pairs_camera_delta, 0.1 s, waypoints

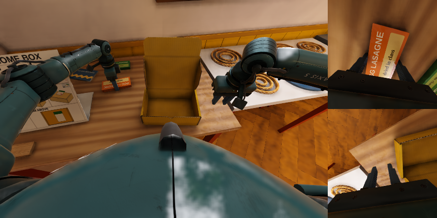R 216 -30 459, 1 43 90, -100 -2 2, 30. L -274 -146 689, 0 59 81, -27 -78 56, 75. Base. Head 3 55. Camera 489, 0 -58 -82

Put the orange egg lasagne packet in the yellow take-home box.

R: position x=+0 y=+0 z=+0 | L: position x=+0 y=-15 z=-38 rotation rx=+0.0 ry=-0.3 rz=-0.4 grip=-9 | base forward=+0 left=+0 turn_left=+0.0 | head pan=-0.7 tilt=-0.6
